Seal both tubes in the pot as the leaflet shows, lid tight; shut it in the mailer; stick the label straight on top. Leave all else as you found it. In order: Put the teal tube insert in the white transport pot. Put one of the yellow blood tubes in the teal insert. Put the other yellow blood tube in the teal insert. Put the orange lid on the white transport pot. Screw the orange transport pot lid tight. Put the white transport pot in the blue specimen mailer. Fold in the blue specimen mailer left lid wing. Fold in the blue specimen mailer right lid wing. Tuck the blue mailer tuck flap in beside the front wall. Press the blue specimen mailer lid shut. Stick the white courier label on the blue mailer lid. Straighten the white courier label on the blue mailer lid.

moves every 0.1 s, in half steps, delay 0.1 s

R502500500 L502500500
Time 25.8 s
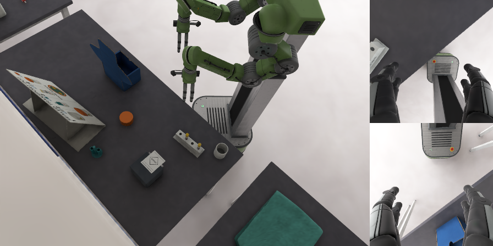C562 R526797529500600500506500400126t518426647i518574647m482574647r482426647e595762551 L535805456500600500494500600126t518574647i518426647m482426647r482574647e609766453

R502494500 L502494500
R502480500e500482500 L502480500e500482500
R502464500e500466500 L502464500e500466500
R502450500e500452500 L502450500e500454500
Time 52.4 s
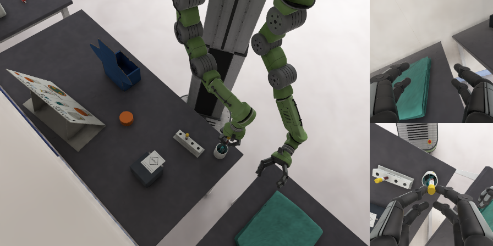C562 R583796380499600500596501473012t518486647i518515647m482511646r482487646e548747446 L632812341442522421435545560089t518553646i518448647m482448647r482552647e637748440

R495546505
R497542503t500503499i500495499m500499500
R499534504t500504499i500494498m500498499r500502499
R500526502
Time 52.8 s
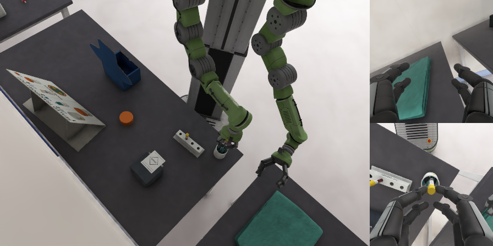C562 R583804380500600500596500473013t518486647i518515647m482511646r482487646e547751448 L632812341442522421435545560089t518553646i518448647m482448647r482552647e637748440

R499526504i500495498m500499499r500501499
R497532503t500503499i500496499m500501500r500499500
R498540502
R498544502i500497499m500502501
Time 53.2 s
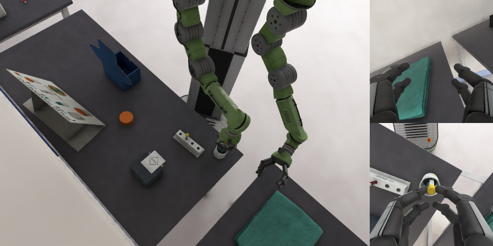C562 R583811380500600500596500473012t518486647i518515647m482510645r482488645e546753448 L632812341442522421435545560089t518553646i518448647m482448647r482552647e637748440

R500542502
R499530504i500496498
R499514504
hold
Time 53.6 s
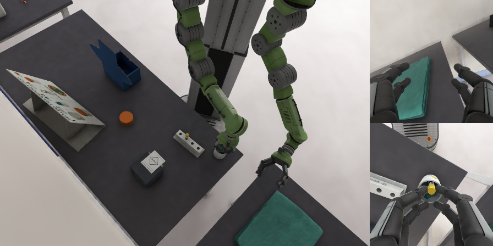C562 R583820380500600500596500473012t518486647i518515647m482511646r482487645e547755448 L632812341442522421435545560089t518553646i518448647m482448647r482552647e637748440

Ri500495498m500499499r500501500
Rt500504498i500494498m500498499
Rm500498499r500502499
Rt500502499i500497499m500499500r500501500
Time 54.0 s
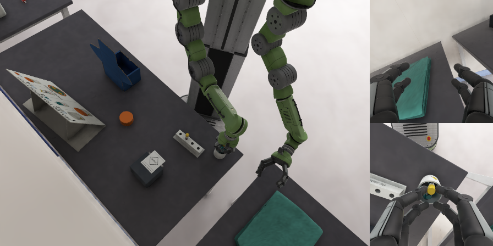C562 R583820380500600500596500473012t518486647i518515647m482510645r482488645e546755448 L632812341442522421435545560089t518553646i518448647m482448647r482552647e637748440

Rt500500501i500500501m500501500r500499500
Rt500499501i500501500m500503501r500498501
Rt500498500i500502500m500504501r500497500
Rt500497499i500502499m500504500r500496500
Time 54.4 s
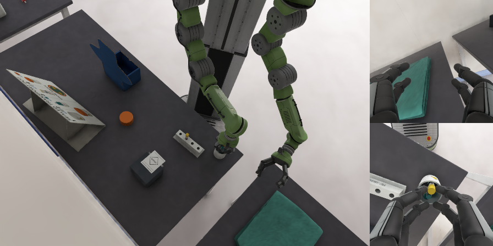C562 R583820380500600500596500473014t518486647i518516648m482510645r482488645e546755448 L632812341442522421435545560089t518553646i518448647m482448647r482552647e637748440

Rt500497499i500503499m500504500r500496500
Rt500493500i500506500m500508501r500492501
Rt500495500i500505500r500494501
Ri500503500m500506501
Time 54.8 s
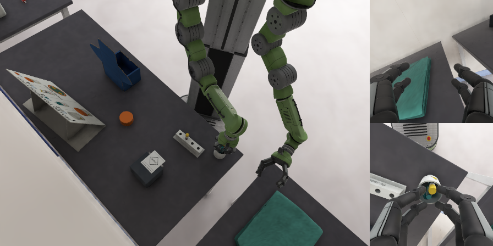C562 R583820380500600500596500473022t518481647i518519647m482516646r482482646e546755448 L632812341442522421435545560089t518553646i518448647m482448647r482552647e637748440

Rm500503500
hold
hold
R498486502
R498466502
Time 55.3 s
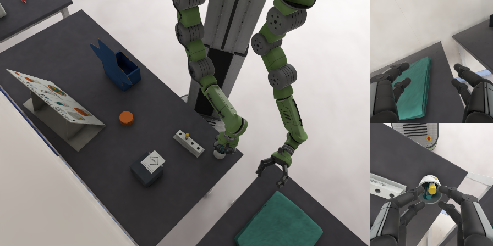C562 R583820380500600500596500473028t518478647i518522647m482522647r482479646e546755448 L632812341442522421435545560089t518553646i518448647m482448647r482552647e637748440

R484448507500496500500
R462442514500490500500
R432452520500484500500
R406476526502482500500
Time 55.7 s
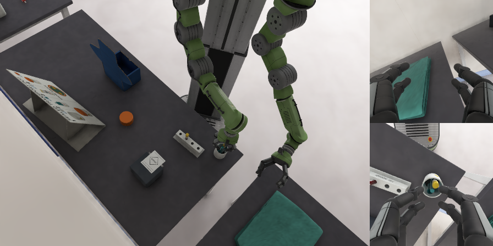C562 R581813380501600499597499475028t518478647i518522647m482522647r482479646e544754450 L632812341442522421435545561089t518553646i518448647m482448647r482552647e637748440

R393494531502480502500
R388496532502478502500
R388492532502478502500
R391486531502478502500
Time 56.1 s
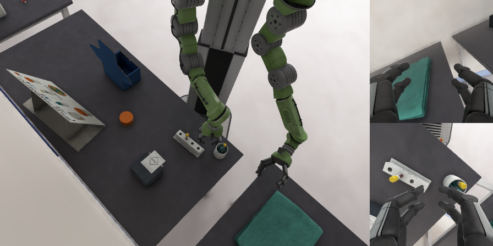C562 R560808386501600499600499490028t518478647i518522647m482522647r482479646e535757459 L632812341442521421435546561089t518553646i518448647m482448647r482552647e637748440

R406486528502482502500
R428488521500486502500
R454492514500490500500
hold
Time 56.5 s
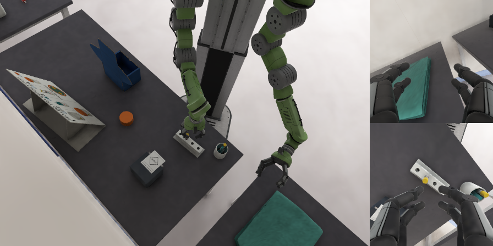C562 R541805391501600499600499503028t518478647i518522647m482522647r482479646e528758466 L632812341442521421435545560089t518553646i518448647m482448647r482552647e637748440

hold
R500500502502500502500
hold
hold
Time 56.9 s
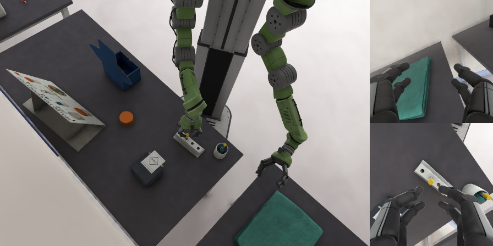C562 R538805392501600500600499505028t518478647i518522647m482522647r482479646e528757467 L632812341442522421435545560089t518553646i518448647m482448647r482552647e637748440

R496522499
R496544499
R496556499
R496556499
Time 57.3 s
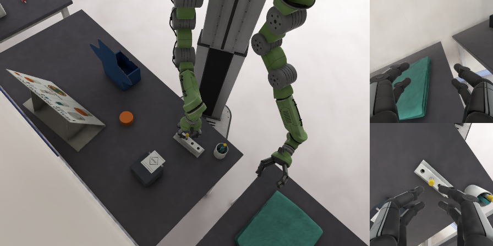C562 R538809392500600500600500505028t518478647i518522647m482522647r482479646e528759467 L632812341442522421435545560089t518553646i518448647m482448647r482552647e637748440

R498550500
R500542502
R499524504
hold
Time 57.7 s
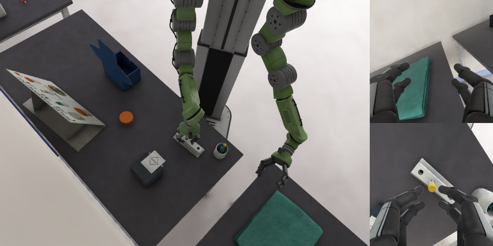C562 R538820391500600500600500505028t518478647i518522647m482522647r482479646e528762467 L632812341442522421435545560089t518553646i518448647m482448647r482552647e637748440

hold
hold
Rt500505500i500495500m500495500r500504500
hold
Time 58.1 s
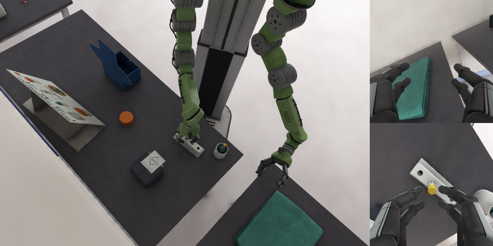C562 R538821391500600500600500505028t518478647i518522647m482522647r482479646e528762468 L632812341442522421435545560089t518553646i518448647m482448647r482552647e637748440

Rt500505500i500495500m500495500r500505500
Rt500505500i500495500m500495500r500505500
Ri500495500m500496500r500505500
Rt500504498i500494498m500494498r500505498
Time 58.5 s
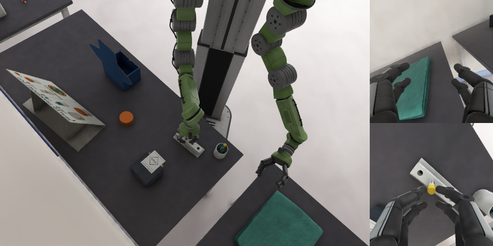C562 R538821391500600500600500505014t518485647i518516647m482515647r482485646e528762468 L632812341442522421435545560089t518553646i518448647m482448647r482552647e637748440

Rt500510496i500486494m500487494r500513495
Rt500515493i500479490m500480491r500519491
Rm500484492
Rm500488494
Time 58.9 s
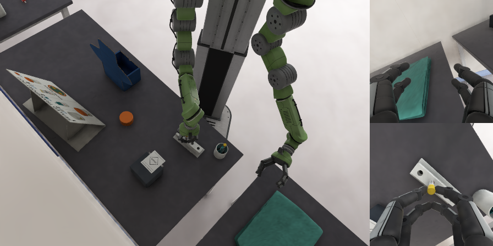C562 R538821391500600500600500505010t518487646i518514646m482505643r482494643e528762468 L632812341442522421435545560089t518553646i518448647m482448647r482552647e637748440

Rt500513494m500490495r500510495
Rt500512495i500482492m500491496
Rr500509496
R500488502t500511495i500483493m500492496
R500472502r500508496
R502452500
R506440499500502502500i500484493
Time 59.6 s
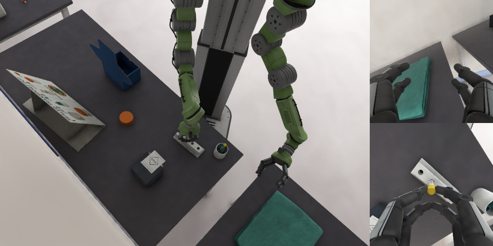C562 R538817391500600500600500505010t518487646i518514646m482505643r482494643e528762468 L632812341442522421435545560089t518553646i518448647m482448647r482552647e637748440

R522432493500506502500
R545430483500512502500
R568438470500516500500
R583452461502520500500
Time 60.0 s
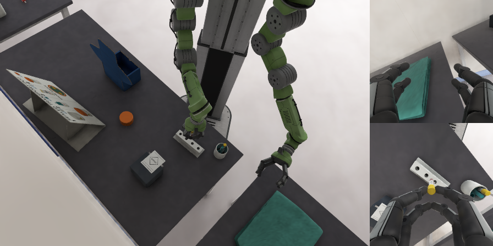C562 R543805389499600499600501501010t518487646i518514646m482505643r482494643e529758464 L632812341442521421435546560089t518553646i518448647m482448647r482552647e637748440

R589460461502522500500
R589460467500524500500
R589466471500522500500
R588478466498522498500
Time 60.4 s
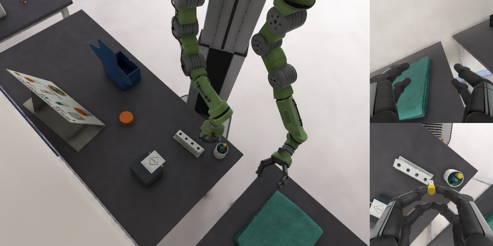C562 R563795380498600500599502483010t518487646i518514646m482505643r482494643e537752452 L632812341442522421435545561089t518553646i518448647m482448647r482552647e637748440

R575494468499518496500
R553506473499514496500
R530508484498508498500
R512504494
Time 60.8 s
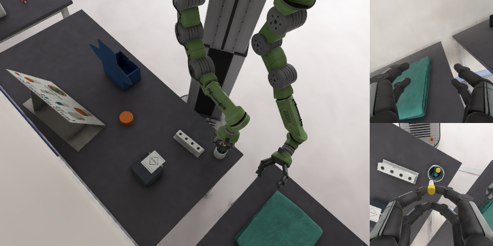C562 R577795374499600501596501472010t518487646i518514646m482505643r482494643e546748443 L632812341442522421435545560089t518553646i518448647m482448647r482552647e637748440

hold
hold
R497498503498500498500
hold
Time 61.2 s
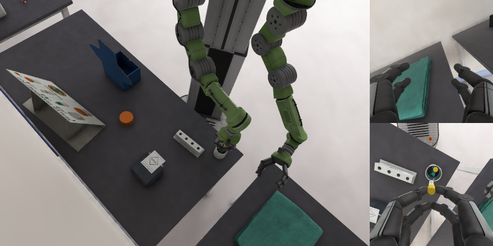C562 R578795374499600500596501471010t518487646i518514646m482505643r482494643e546747442 L632812341442522421435545560089t518553646i518448647m482448647r482552647e637748440

R498500502
hold
R498508502
R500526502
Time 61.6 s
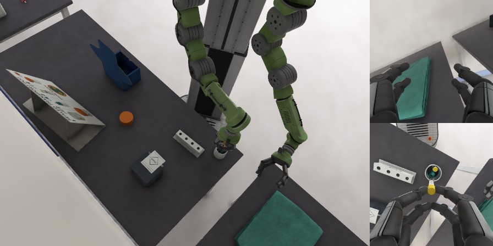C562 R578795373500600500596500471010t518487646i518514646m482505643r482494643e546748442 L632812341442522421435545560089t518553646i518448647m482448647r482552647e637748440

R500540502
R500546502
R500542502
R497536503
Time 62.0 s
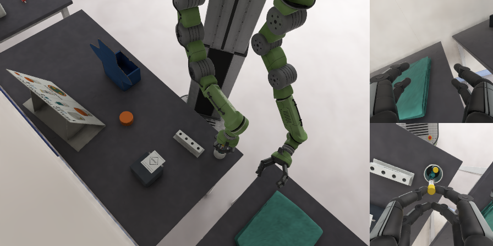C562 R578804373500600500596500471010t518487646i518514646m482505643r482494643e546750443 L632812341442522421435545560089t518553646i518448647m482448647r482552647e637748440

R497528503
R497526503
R499530504
R499540504
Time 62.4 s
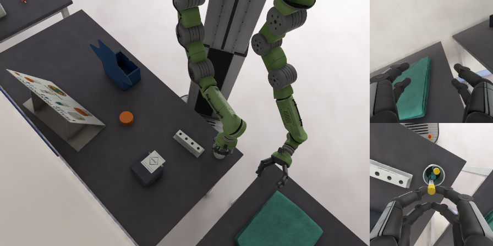C562 R578809373500600500596500471010t518487646i518514646m482505643r482494643e546752443 L632812341442522421435545560089t518553646i518448647m482448647r482552647e637748440

R500544502
R498542502
R498530502
R497514503
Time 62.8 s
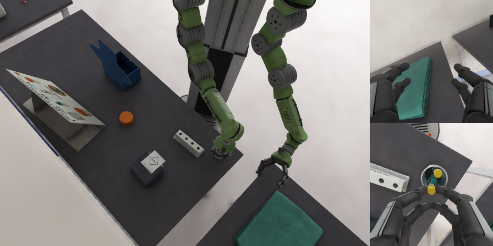C562 R578819373500600500596500471010t518487646i518514646m482505643r482494643e546753443 L632812341442522421435545560089t518553646i518448647m482448647r482552647e637748440

hold
hold
R500498502
Rt500505498i500491497m500496498r500504498
Rt500501500i500499500m500499500r500501500
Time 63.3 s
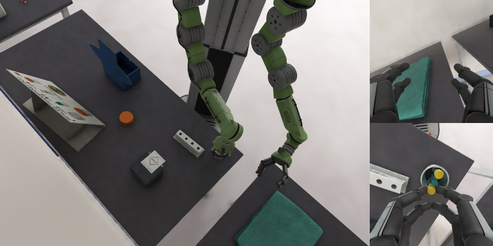C562 R578820373500600500596500471010t518487646i518514646m482505643r482494643e546754444 L632812341442522421435545560089t518553646i518448647m482448647r482552647e637748440

Rt500499500i500501500m500501500r500499500
Rt500499500i500502500m500502500r500499500
Rt500498500i500502500m500502500r500498500
Rt500497500i500502500m500503500r500497500
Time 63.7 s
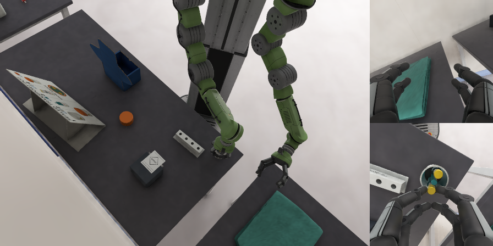C562 R578820373500600500596500471015t518485646i518516646m482507643r482492644e546754444 L632812341442522421435545560089t518553646i518448647m482448647r482552647e637748440

Rt500492500i500508500m500512502r500488502
Rt500486500i500513500m500519502r500482502
Rt500483500i500518500m500523502r500478502
Rt500482500i500519500m500523501r500478501
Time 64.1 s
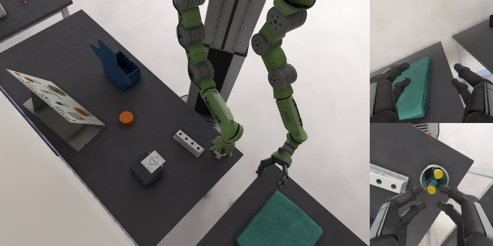C562 R578820373500600500596500471036t518474647i518526647m482521645r482478645e546754444 L632812341442522421435545560089t518553646i518448647m482448647r482552647e637748440

Rt500482500i500519500m500521501r500479501
Rt500483500i500518500m500520501r500480501
Ri500512500r500486500
hold
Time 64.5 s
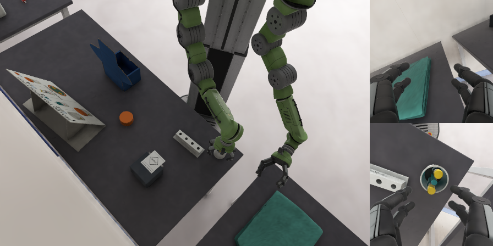C562 R578820373500600500596500471076t518453647i518546647m482545647r482456647e546754444 L632812341442522421435545560089t518553646i518448647m482448647r482552647e637748440

hold
hold
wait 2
R497486503
R497466503
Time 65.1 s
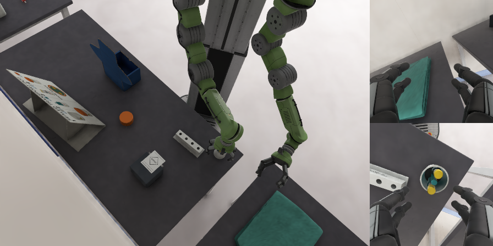C562 R578820373500600500596500471088t518448647i518552647m482552647r482448647e546754444 L632812341442522421435545560089t518553646i518448647m482448647r482552647e637748440

R484452507500502500500
R459448517500508500500
R429460531502514500500
R407478541502514500500
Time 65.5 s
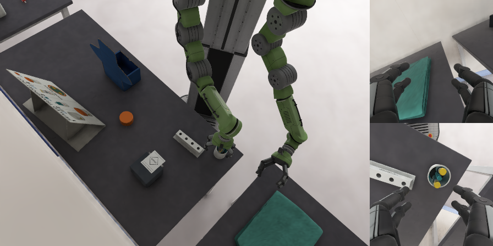C562 R573811375500600499595500468088t518448647i518552647m482552647r482448647e543754446 L632812341442521421435545561089t518553646i518448647m482448647r482552647e637748440

R395498546502512500500
R393508548502510502500
R393510548502510502500
R391510545500508502500
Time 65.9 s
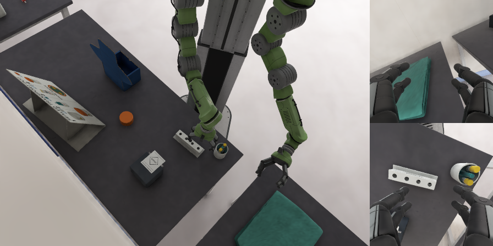C562 R552810384500600500592500460088t518448647i518552647m482552647r482448647e534760457 L632812341442521421435546561089t518553646i518448647m482448647r482552647e637748440

R391512545502508500500
R393512546502510500500
R393510548502510502500
R391508547500510502500
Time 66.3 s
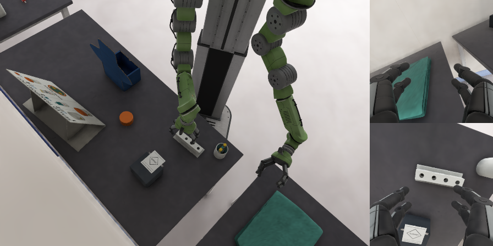C562 R530812393501600500589499454088t518448647i518552647m482552647r482448647e526763468 L632812341442521421435545561089t518553646i518448647m482448647r482552647e637748440

R391506547502510502500
R391506547502510502500
R393506546502510502500
R391504547500512502500
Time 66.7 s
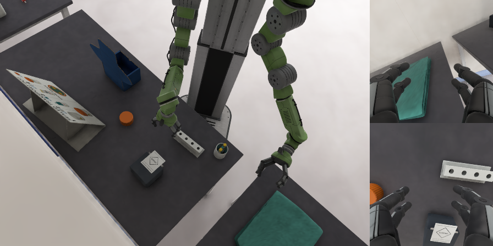C562 R508813402500600500585499448088t518448647i518552647m482552647r482448647e523764476 L632812341442521421435545560089t518553646i518448647m482448647r482552647e637748440

R391502547500512502500
R391502547502510502500
R393502546502510502500
R393502546502512502500
